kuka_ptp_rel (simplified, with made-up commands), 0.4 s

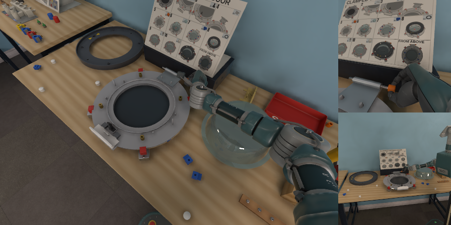R joints 55 24 -80 76 -8 -48 128, 720 -8 865, 52 44 -73, 82 -51 27, 4, tips 15 33 124, 16 60 126, 7 45 63, -10 43 56, -22 42 51. Torso joints 729. Base. Camera 126 7 1440, 56 7 -82, 13 -99 0

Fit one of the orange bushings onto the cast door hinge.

PTP_REL {A1 0.17, A2 -1.67, A3 0.21, A4 -1.79, A5 -0.03, A6 0.15, A7 -0.27}
GRIP(0.0)
